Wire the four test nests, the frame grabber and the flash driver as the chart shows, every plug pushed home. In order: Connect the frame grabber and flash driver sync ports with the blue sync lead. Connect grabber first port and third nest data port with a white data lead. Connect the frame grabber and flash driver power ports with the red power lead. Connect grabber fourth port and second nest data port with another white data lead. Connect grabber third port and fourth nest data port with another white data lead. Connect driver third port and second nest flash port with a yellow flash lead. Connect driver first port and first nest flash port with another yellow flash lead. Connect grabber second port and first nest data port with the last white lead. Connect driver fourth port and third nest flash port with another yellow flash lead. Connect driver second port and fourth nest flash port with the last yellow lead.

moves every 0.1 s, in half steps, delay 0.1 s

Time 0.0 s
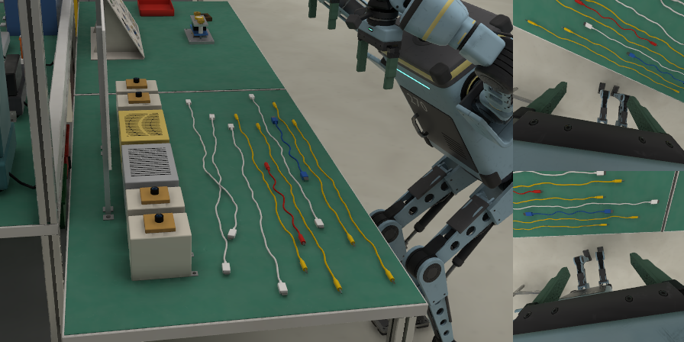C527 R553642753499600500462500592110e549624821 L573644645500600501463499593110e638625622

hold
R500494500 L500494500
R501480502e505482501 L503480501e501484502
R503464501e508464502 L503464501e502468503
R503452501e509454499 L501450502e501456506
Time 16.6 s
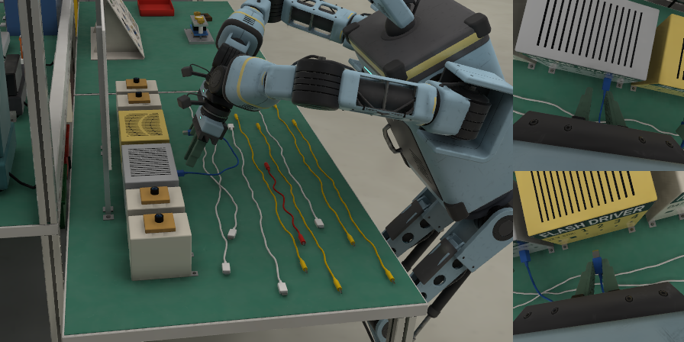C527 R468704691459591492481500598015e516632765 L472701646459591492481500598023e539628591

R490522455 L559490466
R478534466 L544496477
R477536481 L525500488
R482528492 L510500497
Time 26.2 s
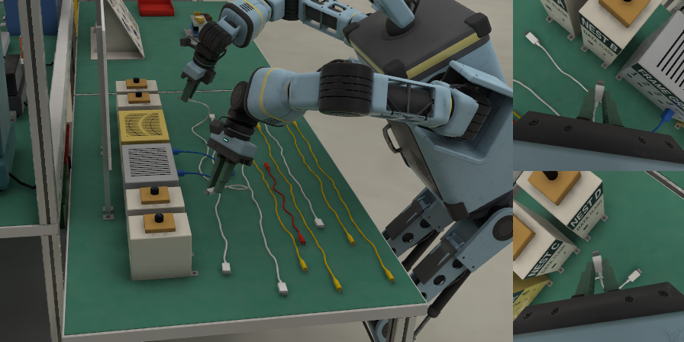C527 R458702749461591516537500593015e533637794 L485703616465591476443500582015e548624572

R502496452498464501500 L487498521500530500500
R502496452500462500500 L484498521500528500500
R499502454500462500500 L480510517500528500500
R494512457500464500500 L474522511500528500500
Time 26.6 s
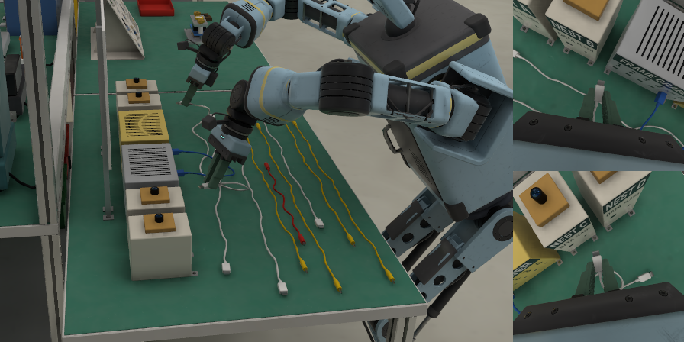C527 R459702738458590504509500600015e532636792 L482703621461591484462500592015e547625572

R481528467499468498500 L471532505500522500500
R471540478500472500500 L469536499500518500500
R470540488498478501500 L475534496500514500500
R477532492498484501500 L482526497500510500500
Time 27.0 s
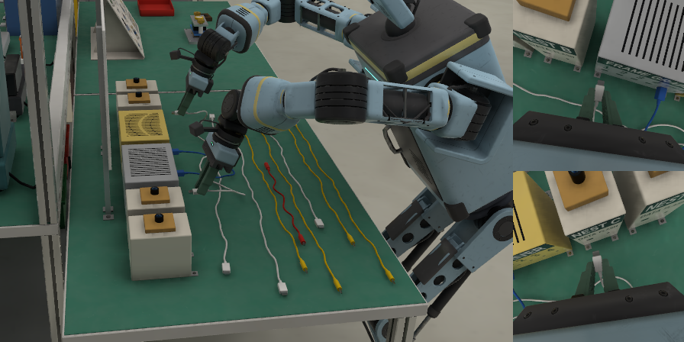C527 R454708732458591494486500599015e529639789 L476710621459591491478500597015e546631572

R486516496 L491512501
R496504500500498500500
L500500500
hold
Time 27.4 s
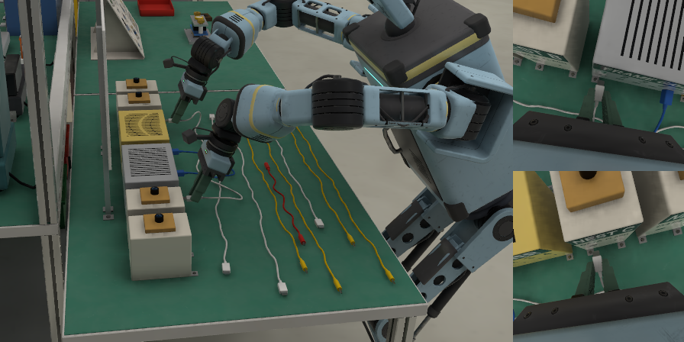C527 R452711731459591492481500598015e528640788 L474712621459591492480500598015e545632573

hold
R492502498 L492498498
R484502493 L485498497
R483500494 L486500499
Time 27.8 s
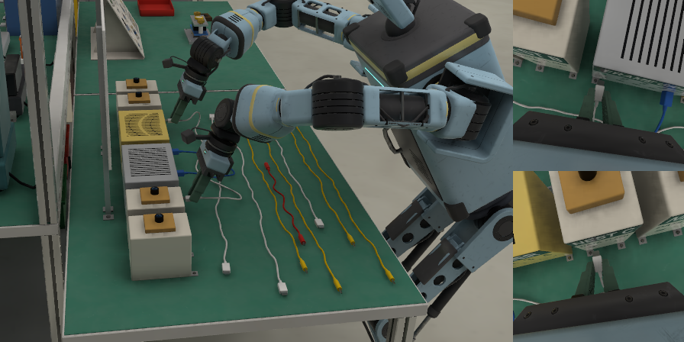C527 R450712731459591492481500598015e527641787 L472712621459591492480500598015e545632573

R486498496 L487500498
R490500499 L489498497
R490500499501500502500 L489500497
R490500499 L489500497
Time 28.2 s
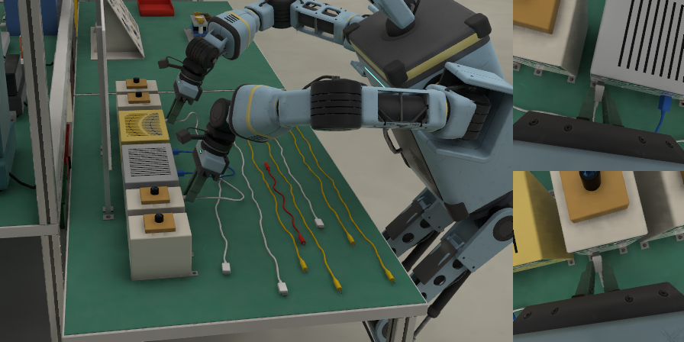C527 R448711730459591492481500598015e526641785 L471712621459591492480500598015e544633574

hold
hold
R485500497499500503500 L484500496500500504500
R475500496 L475500493
R469500495499500505500 L470500492499500505500
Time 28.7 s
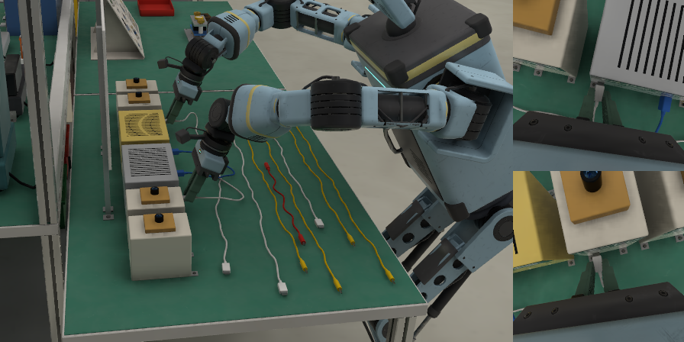C527 R448711730459591492481500598015e525641784 L470712621459591492481500598015e544634574

R466500494 L465500492
Re495492491 L470500492
L471500494500498507500
hold
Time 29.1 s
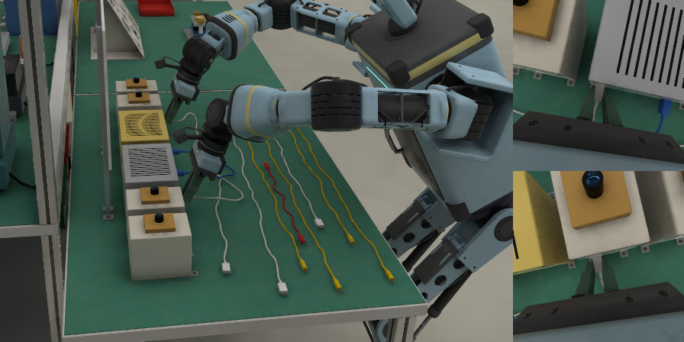C527 R447711730460591492480500598015e524640783 L469712620460591492481500598015e543634575

R472500495498500508500
hold
hold
R486500496500502504500 L486500496500500504500
R499500498501500502510 L499500498500500500510
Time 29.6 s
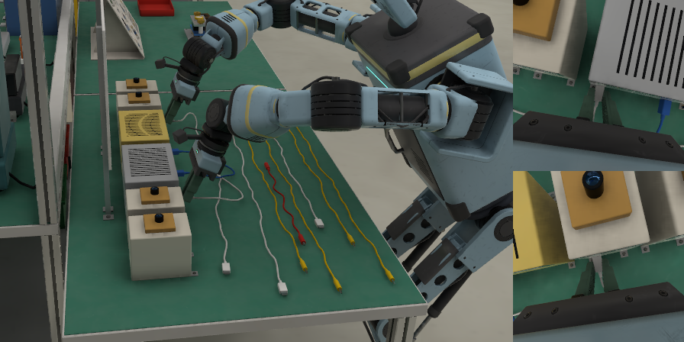C527 R447711730459591492480500598015e524640783 L469712620459591492481500598015e543634575

R502500499500500500508 L502500499500500500508
hold
hold
hold
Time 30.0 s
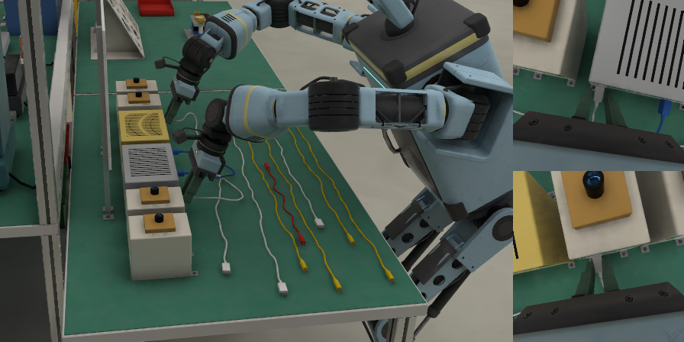C527 R447711730459591492480499598023e524640784 L469712620460591492481500598023e544634574

hold
hold
hold
R503496501 L503496501
R509480499500502500500 L509480499500498500500
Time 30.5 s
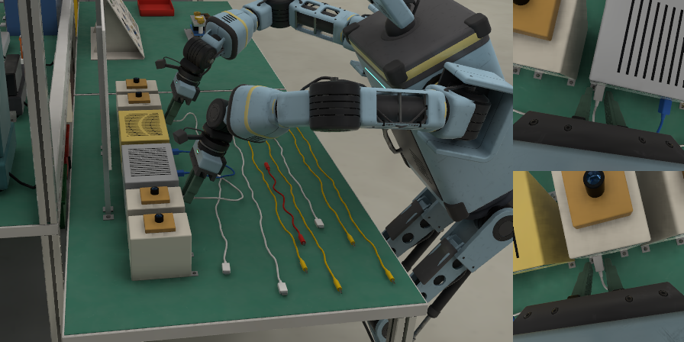C527 R447711730459591492480499598023e525640784 L469712620459591492481500598023e544633574

R518460494500506500500 L520460498500494500500e512466493
R537452481500516500500 L543450487500482500500
R555458463500528500500 L565456476500472500500
R560472456500534500500 L567470473500466500500
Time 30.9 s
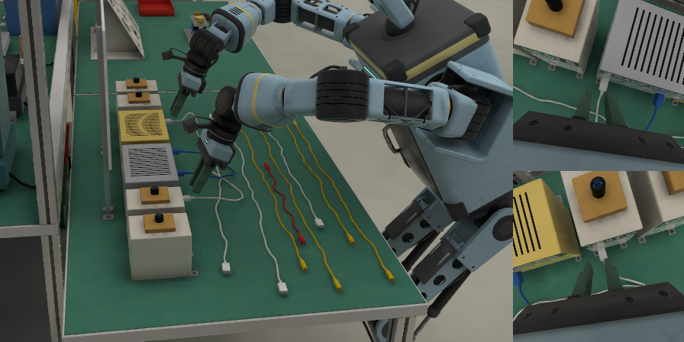C527 R455702726458591497492500600023e526635785 L478703618461591487469500595023e548625570

R558484457500536500500 L561482474500464500500
R554496462500538500500 L554494478500462500500
R552502463502538499500 L549502481500462500500
R552504463501538497500 L546504480500462500500
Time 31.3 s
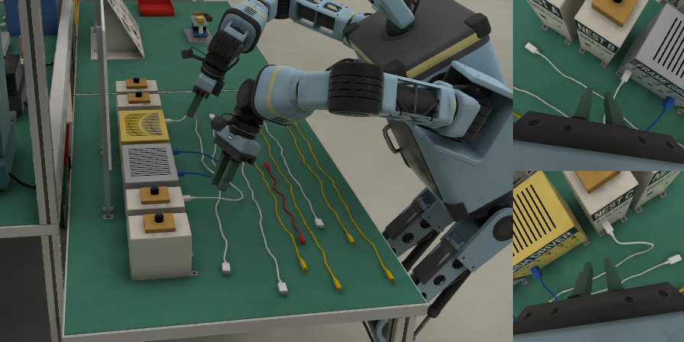C527 R467700717459591509519499598023e523632780 L490701613465591477444500583023e552622567

R554506462500538500503e479486459 L546504480500464500503e508486498
R553506464500536500500e479486456 L546504480500464500500e506488499
R553504464500536500500 L547504482500464500500
R553504464500536500500 L547504482500464500500
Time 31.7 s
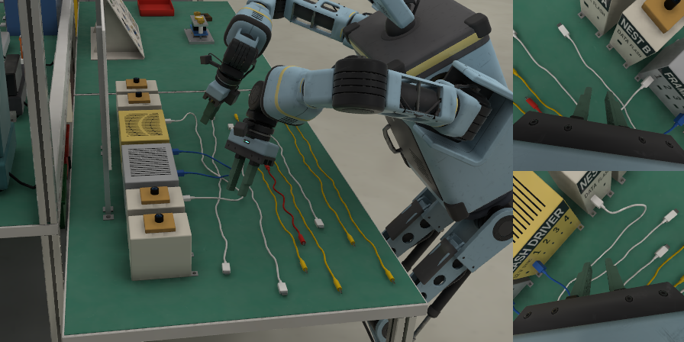C527 R478701709462591519545500589026e519630770 L500701608473591468424499565026e554620566

R554506462500538500500 L549506481499462498500
R554504462499538498500 L549506481500462500500
R554504462500538500500 L547504482500464500500
R555504463500536500500 L547504482500464500500
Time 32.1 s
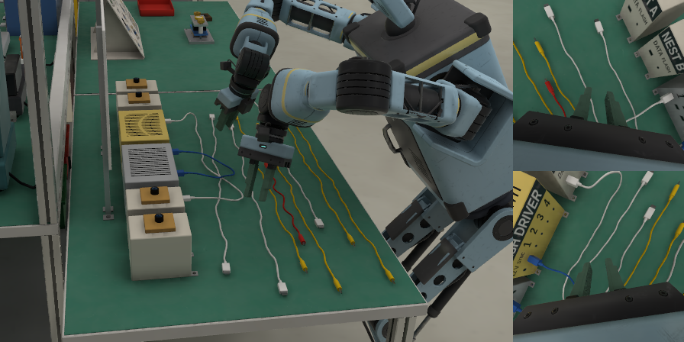C527 R490702701469591529568500573026e514630759 L511702604483591462409500541026e555620563

R554504462500536500500 L548504484500464500500
R554506462500538500500e489500442 L550506483500464500500e509496492
R554506462500538500500 L548508484500464500500
R556510461502536499500 L550512483499462498500
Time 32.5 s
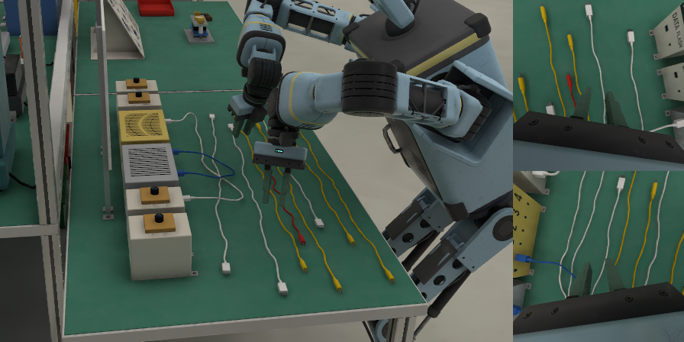C527 R502704693478591536586500551026e512630747 L521704600493591459401499515026e557619561

R558516460500536500500 L552518482499462498500
R554520462500536500500 L550524483500466500500e511522475
R551520464499534498500 L548524486500468500500e511536471
R541516471499524498500 L535518489500476500500e509530479
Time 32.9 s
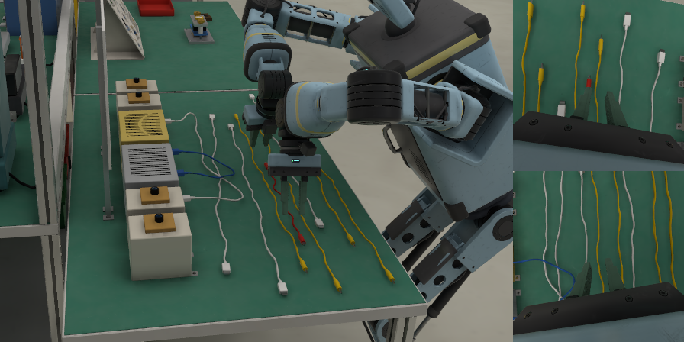C527 R514707684489591541596500527026e510634735 L532708597505591458401500488026e560624556

R527510482500516500500 L525514492500484500500
R513504490 L512506497500492500500
R503502498500502500500
L500500500
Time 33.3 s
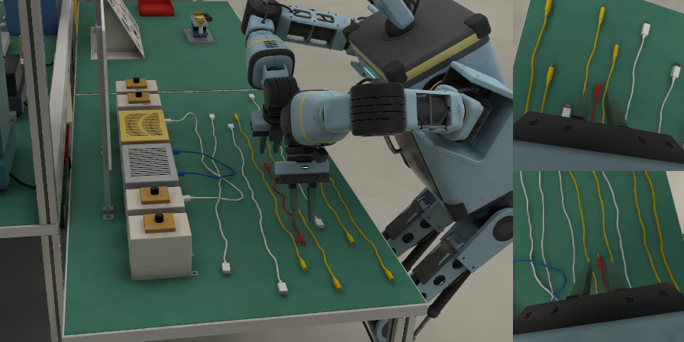C527 R518709682491591542598500520026e510635732 L536710596508591459402500480026e561626555

hold
R500502500500500500496 L501502497500500500490
R500514500 L502508487
R500528500500500500497 L505516476500500500475
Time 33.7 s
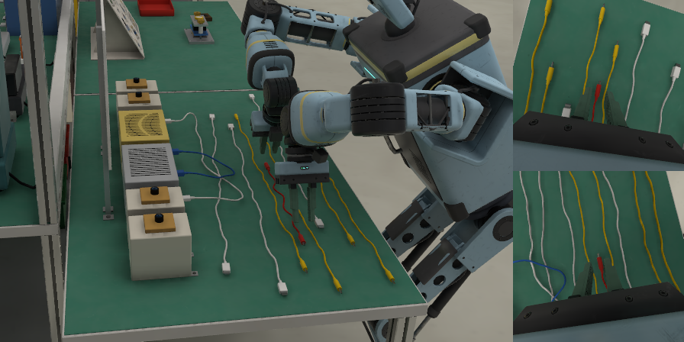C527 R518710682492591542598500520022e510636731 L536711594508591459402500480016e561627554

R500538500 L507526464
R500538500 L509532456
R500532500 L507534461e524532470
R500522500 L506532471500502500500e520540475
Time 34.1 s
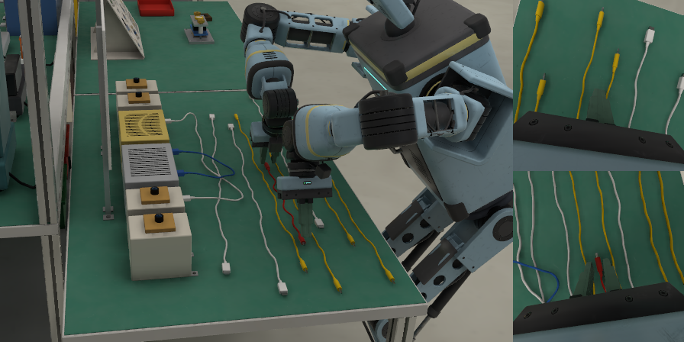C527 R518718682492590542598500520018e509641730 L537717586508591459402500480000e566632548

R500518500e500506496 L503526485e510534485
R500514500 L501520495e501526495
R497506499 Le499516498
hold
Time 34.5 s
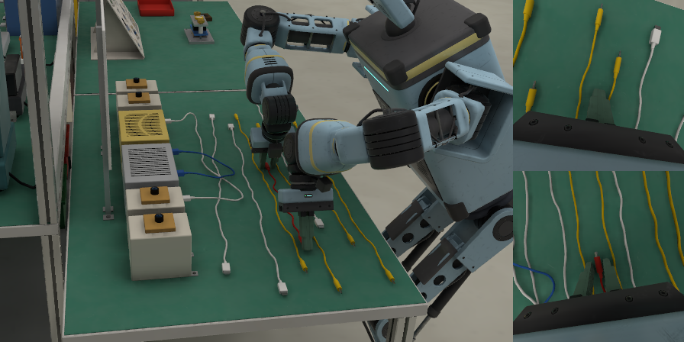C527 R518720682492591542598500520018e509642730 L538721584508591458402500481000e567638546

R500502500 L500504500
hold
L500504500500500500510
L498502501
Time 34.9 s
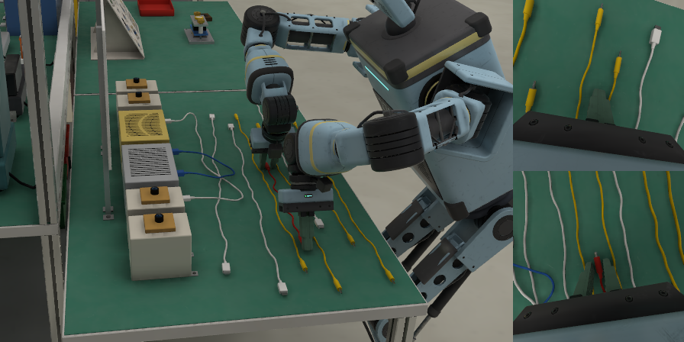C527 R518720682491591542598500520018e509641729 L537721584507591458402499481004e567638546

L500502504499500498512
L499500514
L496500525
L493500536
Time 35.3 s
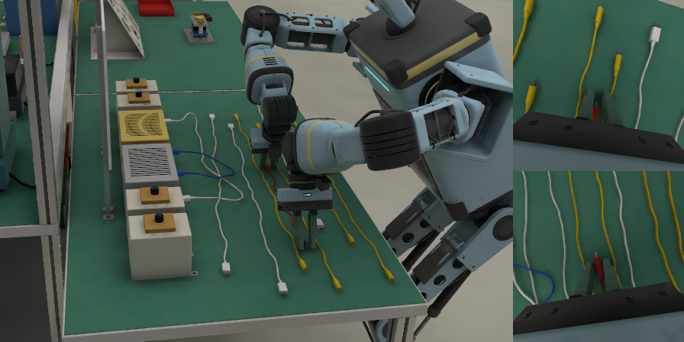C527 R518720682491590542598500520018e509641729 L537721588508590458402500481016e565638548

L491500540
L491500533
L495502524
hold
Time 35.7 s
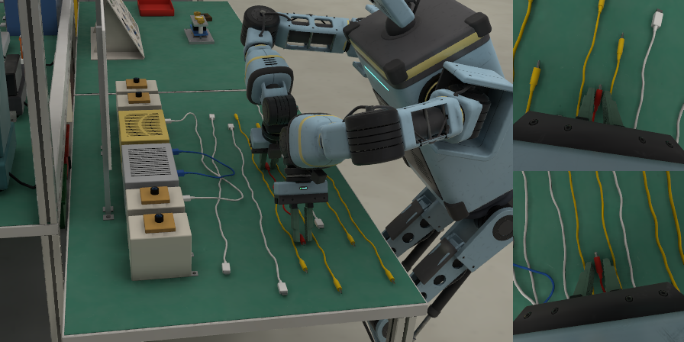C527 R518720682491590542598500520018e509641729 L536721594508590458402500481016e559638552

hold
hold
R500502500499500498482 L498502501503500501484
hold
hold
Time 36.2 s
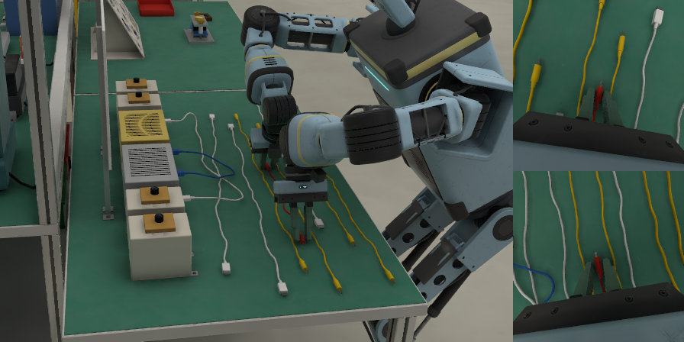C527 R518720682492591541598500520009e509641730 L536721594508591459402500481010e559638552

L500502500
R500490500500498500500 L498490501500500500500
R497468502500496500500e501496502 L495470503500504500500e502476503
R486448499500488500500e502468515 L484448509500512500500
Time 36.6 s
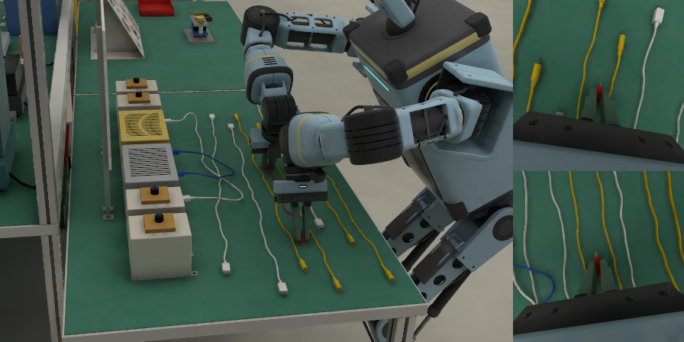C527 R517719682491591541598500521009e509641730 L535719594508591459402500482009e560636552

R474438499500474500500e504454511 L473434521499524498500
R466438497500466500500e507454512 L462436527500532500500
R461448497500464500500 L457446530500536500500
R461458497500464500500 L456456528500536500500
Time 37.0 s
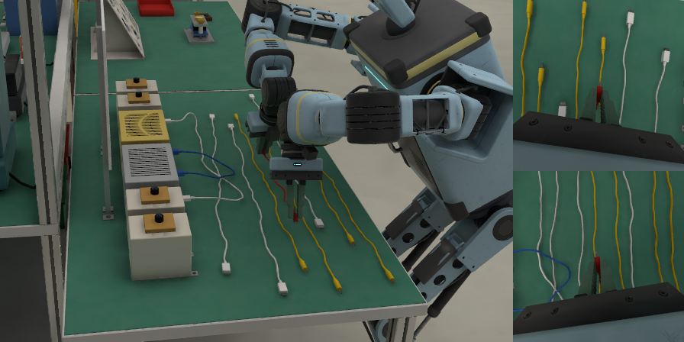C527 R512706681483591539592500540009e510632733 L529706599500591458400500501009e558628556

R460464495500462500500 L457464530500538500500
R462470494500464500500 L457470530500538500500
R460472495500464500500 L455472531498536501500
R461476497500464500500 L457476530498536501500
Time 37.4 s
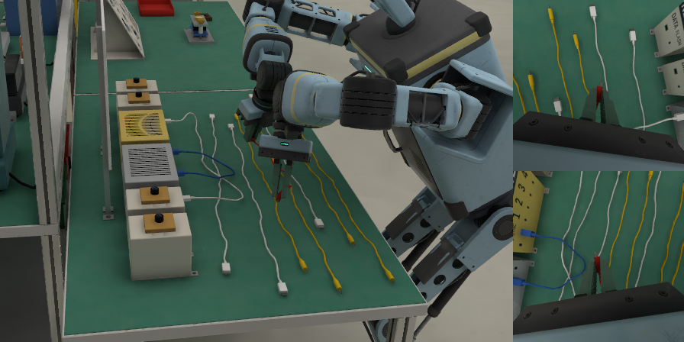C527 R503699680474591533578499563009e511628737 L519699605488591460404500529009e555624561

R461480500498464501500 L458482527500536500500
R460488503498462501500 L457486522500536500500
R461494504500462500500 L459492521500538500500
R463498508500464500500 L461498520500538500500
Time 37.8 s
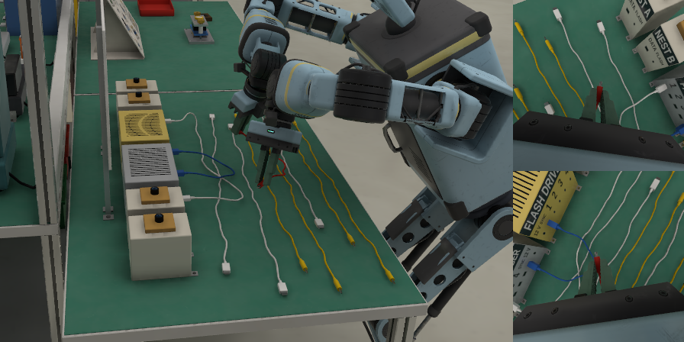C527 R494695680465591523554500584009e512627743 L509695612476590465418500557009e554623563

R461500509500464500500 L460500519500536500500
R459500505500462500500 L457500522500536500500
R459500501498464501500 L456500528502536499500
R458500495498464501500e504502519 L449500539502538499500
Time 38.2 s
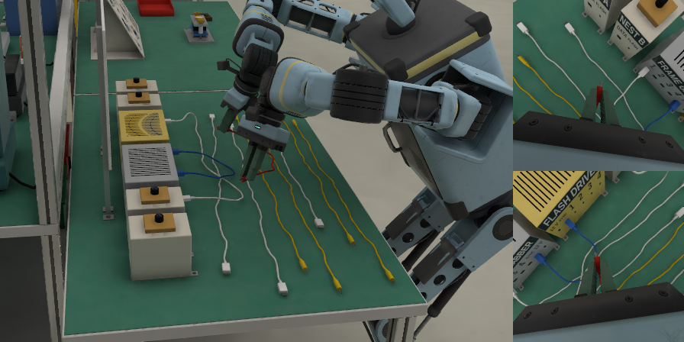C527 R485695682460591512529500596009e513628750 L500695617468591473436500577009e552625565

R455498487500464500500e503500510 L441500550500538500500e476502535
R453500479500464500500 L438502557500536500500
R451508475498464501500 L436504560501536502500
R454526476500468500500 L445514548501532502500
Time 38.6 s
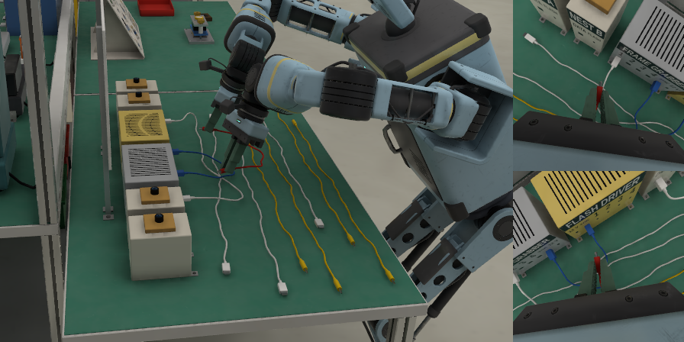C527 R476695678458591503506500600009e513629751 L489695627462591482457500590009e546626573

R458540483500474500500 L459522526500524500500
R464550486499480503500 L470526508500518500500
R469554490499484503500 L477528500500516500500
R473548493500488500500 L483524498500514500500
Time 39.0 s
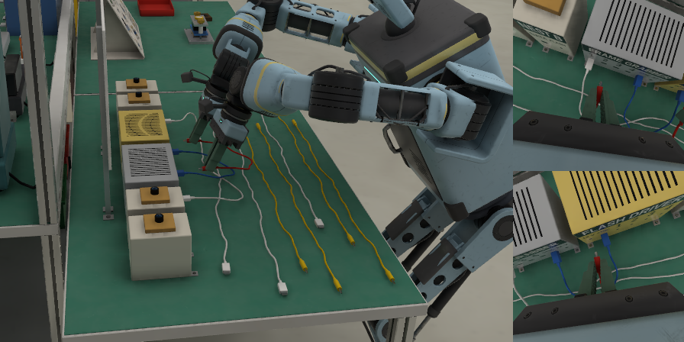C527 R467704674458590495487500599009e511636750 L480700632459591488473500596009e544631576

R476540495500490500500 L486520496500510500500
R485528497500492500500 L490514499500508500500
R495514499
hold
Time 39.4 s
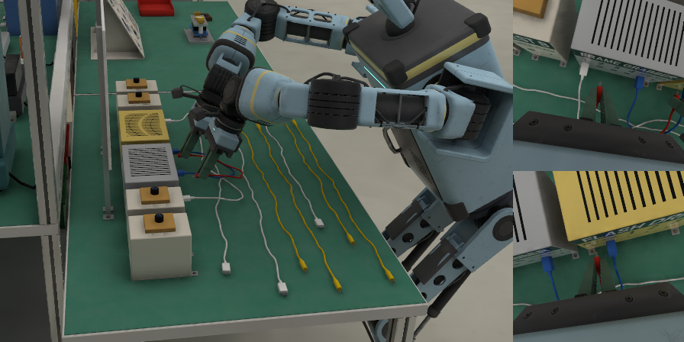C527 R463712674458591492480500598009e510640748 L477704632459591492481500598009e543633575

hold
hold
hold
R491500496
R480500493
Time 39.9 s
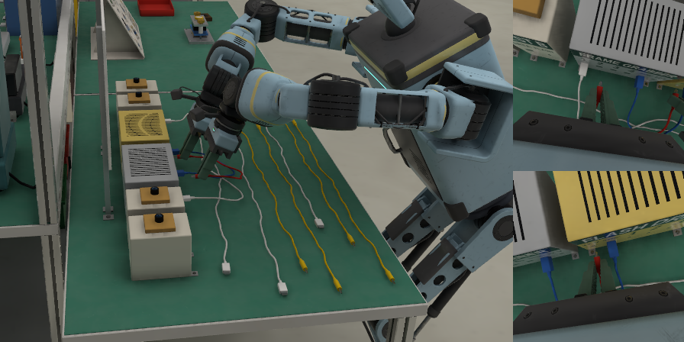C527 R463712673459591492481500598009e510641748 L477704632459591492481500598009e543633575

R480500493
R484500496
R489498497
hold
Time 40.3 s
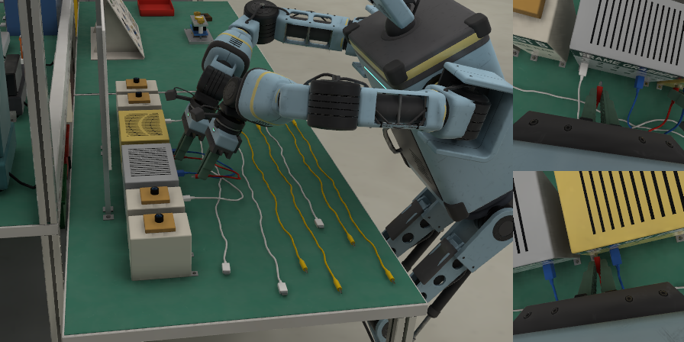C527 R459712672459591492481499598009e510641746 L477703632459591492480500598009e543633575

hold
R487498498498500504500
R479498496
R474498494499500505500
